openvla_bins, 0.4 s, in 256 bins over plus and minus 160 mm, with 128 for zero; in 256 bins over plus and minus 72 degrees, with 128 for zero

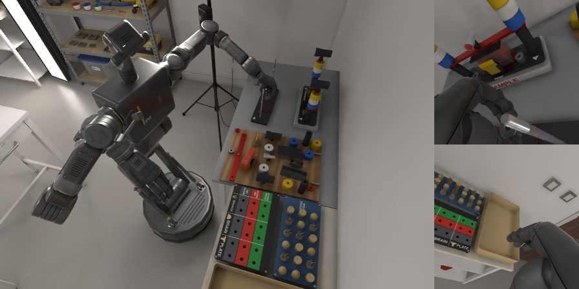R -186 117 776, 5 62 79, 84 40 -36, 96, tips 15 -12 123, 21 106 124, 4 106 125, -13 107 122, -28 104 102. L 280 -270 1424, 5 61 79, -100 8 0, 20, tips 16 -26 124, 25 -61 125, 7 -63 125, -10 -42 56, -22 -41 51. Base. Camera 1126, -5 -61 -79

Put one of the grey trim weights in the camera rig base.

128 128 128 128 128 128 255 128 128 128 128 128 128 128 128 128 128 128 128 128 128 128 107 163 173 127 123 122 15 128 128 128 128 128 128 128 128 128 128 128 128 128 128 128 128 128 128
